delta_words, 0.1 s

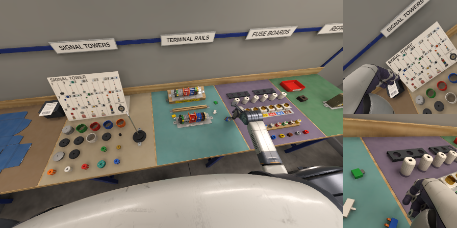R 408 650 452, -25 94 24, 64 -2 77, 29, tips 16 17 107, 16 77 107, 6 44 75, -10 40 66, -21 39 60. L -549 181 177, 0 100 0, 15 0 -99, 96, tips 15 12 123, 21 -106 124, 4 -106 125, -13 -107 122, -28 -104 102. Base. Head -9 54. Camera 703, 0 81 58, 100 0 0

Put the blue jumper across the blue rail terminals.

R down 28 open 1t500500499i500500500m500500500r500500500l500500500 L right 0 B500500500 E501500
